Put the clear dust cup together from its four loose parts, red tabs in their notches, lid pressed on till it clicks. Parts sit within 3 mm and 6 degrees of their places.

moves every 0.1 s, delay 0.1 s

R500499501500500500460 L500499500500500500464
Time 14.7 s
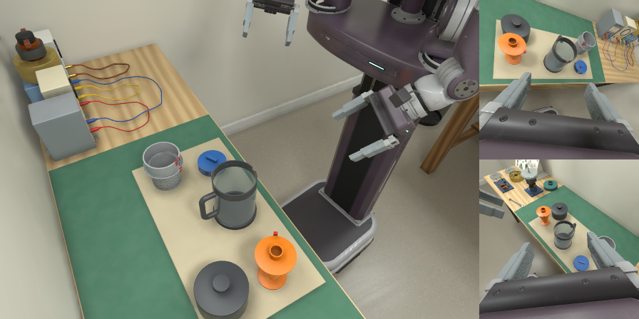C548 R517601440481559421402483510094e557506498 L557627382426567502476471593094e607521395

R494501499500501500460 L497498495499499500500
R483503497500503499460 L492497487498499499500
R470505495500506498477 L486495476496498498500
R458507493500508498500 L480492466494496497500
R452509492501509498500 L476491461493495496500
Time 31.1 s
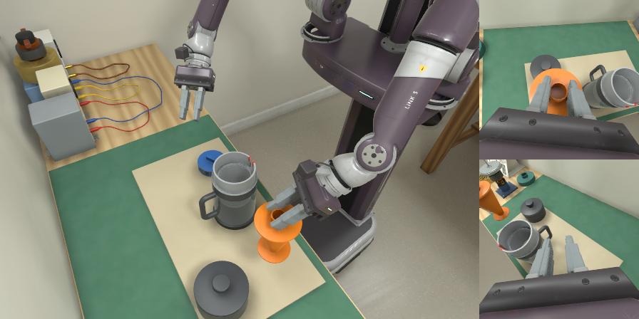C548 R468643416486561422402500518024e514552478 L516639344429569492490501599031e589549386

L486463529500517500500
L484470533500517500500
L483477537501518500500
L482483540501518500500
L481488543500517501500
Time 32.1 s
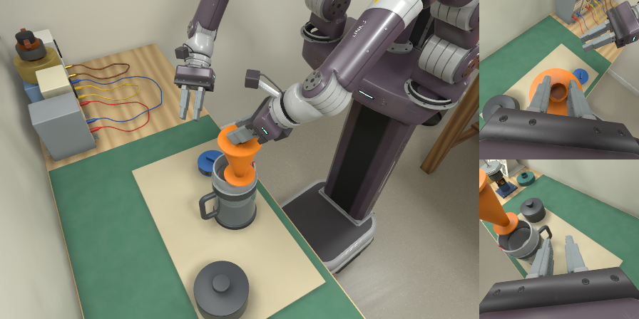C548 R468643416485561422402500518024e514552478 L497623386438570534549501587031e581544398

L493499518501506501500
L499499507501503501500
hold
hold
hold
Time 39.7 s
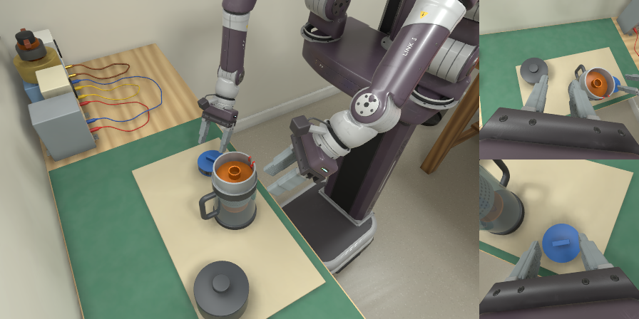C548 R479688435473586456414499551066e510572469 L516629354432573494491500600039e592541394

R498515497
R498520495
R498521495
R499518497499501500500
R499513498
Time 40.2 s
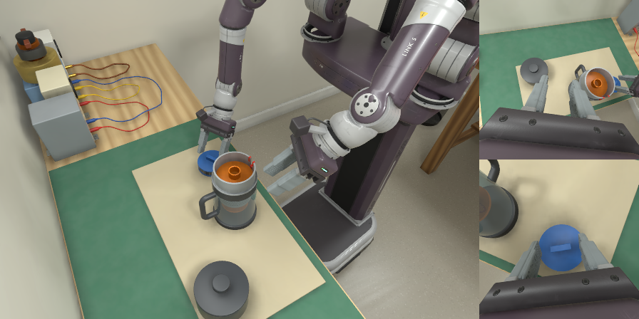C548 R478698432474586456414500552066e507580466 L516629353432573494491500600039e592541394

R500507499
hold
hold
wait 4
R500499500
hold
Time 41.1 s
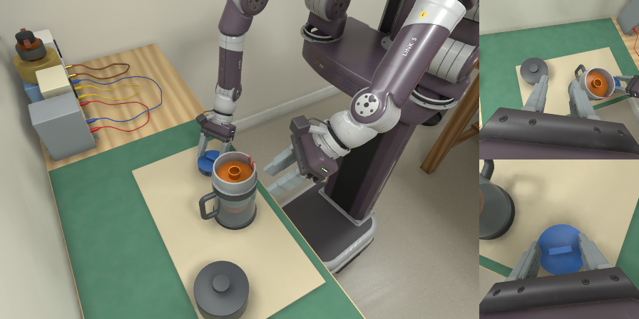C548 R477701431473586456415501552066e506584465 L516629354432573494491500600039e592541394

hold
hold
R501499501500500500460
R501499501500500500460
R501499501500500500460
R501499500500500500461
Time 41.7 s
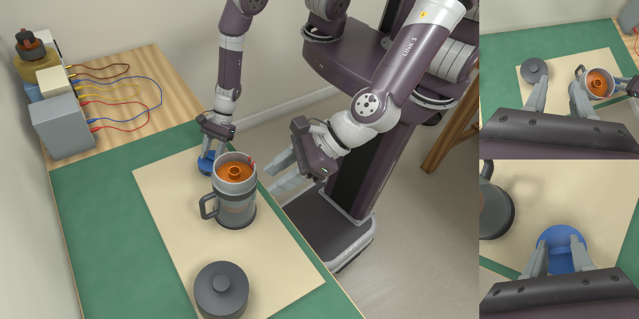C548 R477701432473586456415501552039e506584465 L516629354432573494491500600039e592541395

hold
hold
R501493501
R501482501500501500500
R500469501500503500500
R500457501500505500500
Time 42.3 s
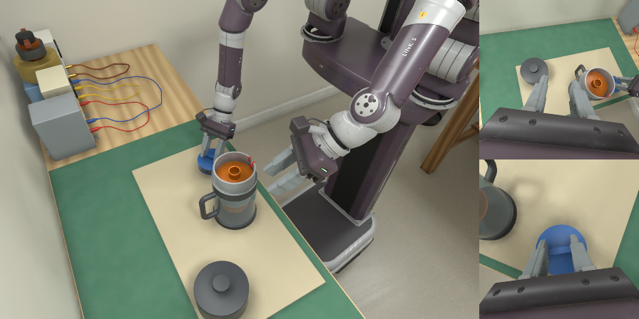C548 R477696432473586456416501554039e509577466 L516629354432573494491500600039e592541395

R500449500500506500500
R500447499500506500500
R501448497501506499500
R503448494501507499500
R506451487500508500500
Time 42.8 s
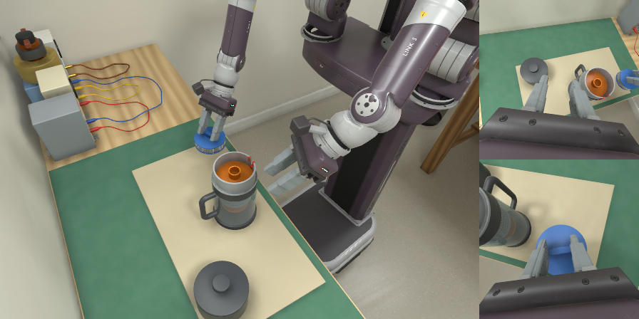C548 R477668431468586460422500563039e521553470 L516629354432573494491500600039e592541394

R510456478500509500500
R514463469500510500500
R518473463500510500500
R521483460500510499500e530516495
R521491458500510500500
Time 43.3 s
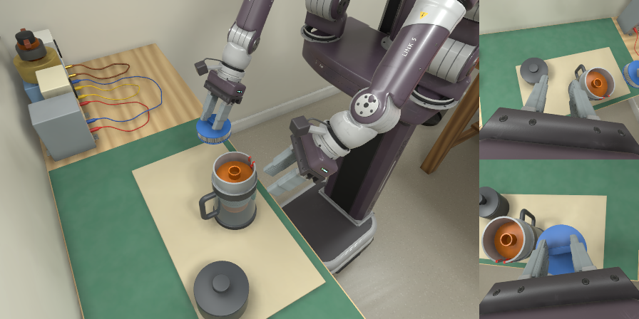C548 R483648415461586467435500576039e540551471 L516629354432573494491500600039e592541394

R520497455500510500500
R520500456499510500500
R519501461499508500500
R516500471499506500500
R511499482499504500500
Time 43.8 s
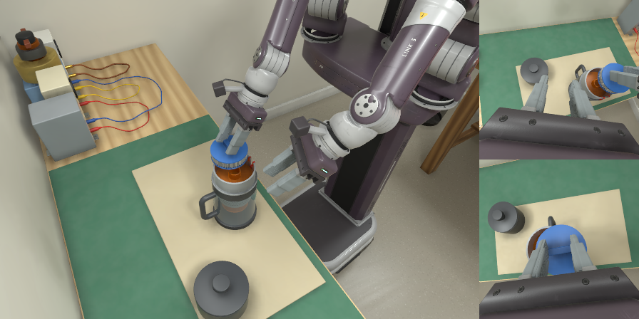C548 R493647392455586475450500587039e545559457 L516629353432573494491500600039e592541395

R505500493
hold
hold
hold
hold
